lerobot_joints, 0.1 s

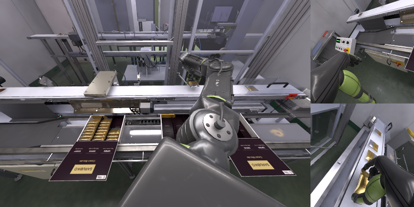R joints 102 89 -115 52 61 -91 112, 208 -808 168, 0 -4 -100, -82 -57 2, 44, tips 15 6 124, 15 86 125, 6 43 68, -10 42 61, -21 40 55. L joints 82 59 -49 120 71 -101 51, 449 253 360, 0 0 -100, -100 0 0, 96, tips 15 12 123, 21 -106 124, 4 -106 125, -13 -107 122, -28 -104 102. Torso joints 389. Base. Head -56 45. Camera 66 -69 625, 40 -58 -71, -83 -56 0
{"right_j1.pos": 102.0, "right_j2.pos": 88.8, "right_j3.pos": -114.7, "right_j4.pos": 52.4, "right_j5.pos": 61.3, "right_j6.pos": -91.5, "right_j7.pos": 111.8, "right_grip.pos": 46, "right_thumb_x.pos": 15.3, "right_thumb_y.pos": 5.6, "right_thumb_z.pos": 123.9, "right_index_x.pos": 15.0, "right_index_y.pos": 85.9, "right_index_z.pos": 125.3, "right_middle_x.pos": 6.4, "right_middle_y.pos": 43.5, "right_middle_z.pos": 68.3, "right_ring_x.pos": -9.8, "right_ring_y.pos": 41.6, "right_ring_z.pos": 60.7, "right_little_x.pos": -21.0, "right_little_y.pos": 40.2, "right_little_z.pos": 54.9, "left_j1.pos": 81.8, "left_j2.pos": 58.9, "left_j3.pos": -49.1, "left_j4.pos": 120.0, "left_j5.pos": 71.3, "left_j6.pos": -100.6, "left_j7.pos": 51.3, "left_grip.pos": 100, "left_thumb_x.pos": 15.1, "left_thumb_y.pos": 12.0, "left_thumb_z.pos": 123.1, "left_index_x.pos": 21.1, "left_index_y.pos": -105.7, "left_index_z.pos": 124.2, "left_middle_x.pos": 4.0, "left_middle_y.pos": -106.2, "left_middle_z.pos": 125.3, "left_ring_x.pos": -12.5, "left_ring_y.pos": -106.9, "left_ring_z.pos": 121.5, "left_little_x.pos": -28.1, "left_little_y.pos": -104.4, "left_little_z.pos": 102.2, "t1.pos": 388.9, "forward.pos": 0.0, "left.pos": 0.0, "turn_left.pos": 0.0, "pan.pos": -55.9, "tilt.pos": 45.0}

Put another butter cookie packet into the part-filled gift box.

{"right_j1.pos": 102.2, "right_j2.pos": 89.3, "right_j3.pos": -114.5, "right_j4.pos": 53.2, "right_j5.pos": 61.0, "right_j6.pos": -91.8, "right_j7.pos": 111.8, "right_grip.pos": 30, "right_thumb_x.pos": 15.6, "right_thumb_y.pos": 10.3, "right_thumb_z.pos": 123.9, "right_index_x.pos": 15.2, "right_index_y.pos": 81.8, "right_index_z.pos": 125.4, "right_middle_x.pos": 6.4, "right_middle_y.pos": 43.5, "right_middle_z.pos": 68.6, "right_ring_x.pos": -10.0, "right_ring_y.pos": 41.3, "right_ring_z.pos": 60.9, "right_little_x.pos": -20.6, "right_little_y.pos": 40.2, "right_little_z.pos": 54.8, "left_j1.pos": 81.8, "left_j2.pos": 58.9, "left_j3.pos": -49.1, "left_j4.pos": 120.1, "left_j5.pos": 71.3, "left_j6.pos": -100.6, "left_j7.pos": 51.3, "left_grip.pos": 100, "left_thumb_x.pos": 15.1, "left_thumb_y.pos": 12.0, "left_thumb_z.pos": 123.1, "left_index_x.pos": 21.1, "left_index_y.pos": -105.6, "left_index_z.pos": 124.2, "left_middle_x.pos": 4.0, "left_middle_y.pos": -106.2, "left_middle_z.pos": 125.3, "left_ring_x.pos": -12.5, "left_ring_y.pos": -106.9, "left_ring_z.pos": 121.5, "left_little_x.pos": -28.1, "left_little_y.pos": -104.4, "left_little_z.pos": 102.2, "t1.pos": 388.9, "forward.pos": 0.1, "left.pos": 0.0, "turn_left.pos": 0.0, "pan.pos": -55.8, "tilt.pos": 45.0}
